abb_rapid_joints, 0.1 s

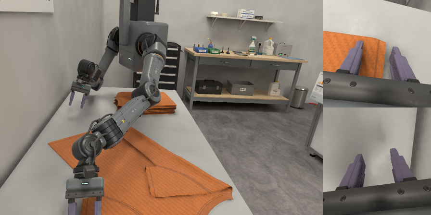R joints 26 4 -63 114 28 -114 142, 388 56 870, 30 5 -95, 93 -24 28, 49. L joints 37 49 -5 37 -14 -53 -116, 532 839 821, 20 64 -75, 94 -33 -2, 51. Torso joints 358. Base. Camera 636 1333 1344, -49 -80 -35, -86 50 8
T_ROB_R: MoveAbsJ [26.4,4.5,-63.4,114.4,28.2,-114.1,141.5], vmax, fine, tool0;
T_ROB_R: g_MoveTo 48.7;
T_ROB_L: MoveAbsJ [37.5,48.8,-4.6,37.2,-13.8,-52.8,-116.4], vmax, fine, tool0;
T_ROB_L: g_MoveTo 51.0;
Set_torso [357.8];
Set_base [0.0,0.0,0.0];

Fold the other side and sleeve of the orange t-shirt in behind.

T_ROB_L: MoveAbsJ [37.6,48.7,-4.9,36.6,-13.5,-52.4,-116.5], vmax, fine, tool0;
Set_base [0.0,-0.1,0.0];
